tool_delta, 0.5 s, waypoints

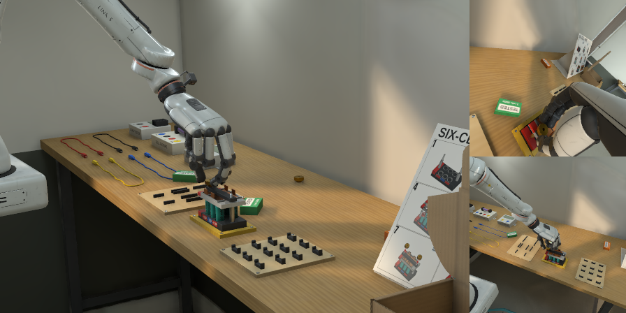R -73 463 1710, 0 100 -1, 80 0 -60, 26, tips 21 43 176, 34 90 178, 9 90 178, -14 57 93, -31 56 84. Camera 567, -1 24 97, 100 3 0

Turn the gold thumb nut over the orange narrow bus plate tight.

R499500503499501441499t500501500i500500500m500500500r500500501l501500501
